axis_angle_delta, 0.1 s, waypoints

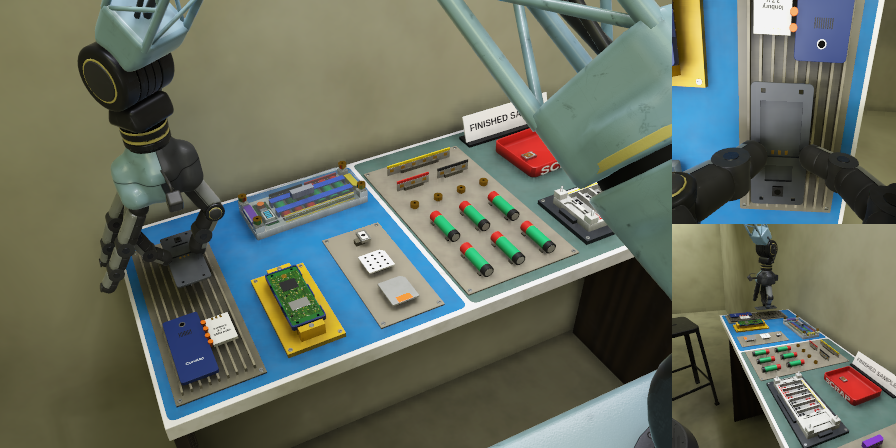R 742 244 74, 0 0 -100, -1 100 0, 25, tips 0 -26 176, 30 106 172, 0 23 178, -30 100 175. Base. Camera -24 287 670, 73 -28 -62, -40 -91 -7

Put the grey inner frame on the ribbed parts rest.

position: 3.2 3.2 -1.0; rotation: -0.12 -0.98 0.13 0.7; gripper: 1.1; thumb: 0.0 0.7 -0.2; index: 0.0 0.4 -0.3; middle: 0.0 -1.2 -0.4; ring: 0.0 0.0 0.0
base: 0.0 0.0 0.0
